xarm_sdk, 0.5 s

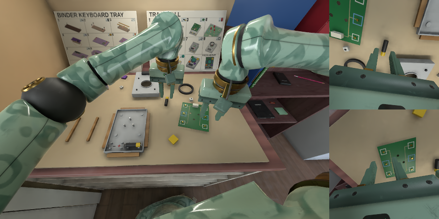R 373 -223 71, 0 0 -100, 50 87 0, 39. L 520 -118 57, -1 0 -100, 41 91 -1, 27. Base. Head -16 51. Camera 209 -21 364, 60 -17 -78, -27 -96 0
right.set_servo_cartesian([373.2, -222.8, 71.0, -180.0, -0.1, 150.1])
right.set_gripper_position(301)
left.set_servo_cartesian([519.7, -118.2, 56.6, -179.6, -0.3, 156.1])
left.set_gripper_position(212)
base.move(0.0, 0.0, 0.0)
head.move(-15.9, 51.2)

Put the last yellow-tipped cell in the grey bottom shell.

right.set_servo_cartesian([373.2, -222.9, 71.0, -180.0, -0.1, 150.1])
left.set_servo_cartesian([518.9, -118.0, 27.8, -180.1, -0.4, 156.1])
